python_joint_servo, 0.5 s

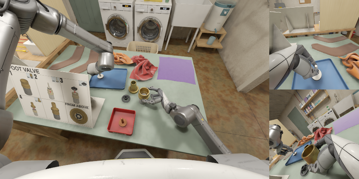R joints -8 31 -17 124 -136 29 -118, 465 -70 76, 25 92 -31, 97 -26 0, 56, tips 13 18 134, 26 89 138, 9 92 135, -11 46 61. L joints 103 36 -126 90 -109 72 2, 674 236 76, 50 0 -87, 1 -100 0, 1, tips 16 -37 135, 17 -62 136, 6 -47 80, -11 -43 71. Torso joints 702. Camera 129 -3 591, 59 -2 -80, -3 -100 0
right.servo_j([-0.143, 0.539, -0.298, 2.157, -2.369, 0.506, -2.059])
right.gripper.move(0.056)
right.move_thumb(0.013, 0.018, 0.134)
right.move_index(0.026, 0.089, 0.138)
right.move_middle(0.009, 0.092, 0.135)
right.move_ring(-0.011, 0.046, 0.061)
left.servo_j([1.799, 0.632, -2.207, 1.576, -1.901, 1.261, 0.035])
left.gripper.move(0.001)
left.move_thumb(0.016, -0.037, 0.135)
left.move_index(0.017, -0.062, 0.136)
left.move_middle(0.006, -0.047, 0.080)
left.move_ring(-0.011, -0.043, 0.071)
torso.move(0.702)

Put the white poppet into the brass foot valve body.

right.servo_j([-0.145, 0.541, -0.297, 2.159, -2.368, 0.504, -2.059])
right.gripper.move(0.041)
right.move_thumb(0.010, 0.061, 0.119)
right.move_index(0.025, 0.081, 0.137)
right.move_middle(0.006, 0.060, 0.125)
left.servo_j([1.866, 0.663, -2.193, 1.648, -1.887, 1.280, 0.009])
left.gripper.move(0.000)
left.move_thumb(0.017, -0.048, 0.131)
left.move_index(0.019, -0.050, 0.131)
left.move_middle(0.007, -0.047, 0.076)
left.move_ring(-0.011, -0.043, 0.067)
